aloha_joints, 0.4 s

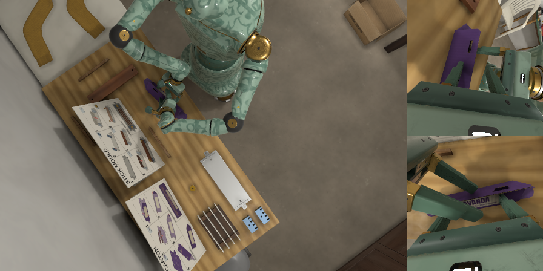R joints 110 -1 -122 116 -155 96 103, 445 6 43, 58 -6 -81, -9 -100 1, 104. L joints 87 25 -92 80 -75 84 -64, 457 6 73, -48 -59 -65, -83 6 55, 52. Torso joints 256. Base. Camera 559 317 1528, -5 -3 -100, -62 78 1
[1.527, 0.437, -1.604, 1.401, -1.313, 1.466, -1.109, 0.48, 1.927, -0.012, -2.122, 2.017, -2.707, 1.667, 1.796, 0.94, 0.256, 0.000, 0.000, 0.000]

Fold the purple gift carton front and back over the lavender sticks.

[1.529, 0.429, -1.605, 1.386, -1.310, 1.477, -1.117, 0.48, 1.927, -0.012, -2.123, 2.016, -2.709, 1.667, 1.797, 0.94, 0.256, 0.000, 0.000, 0.000]
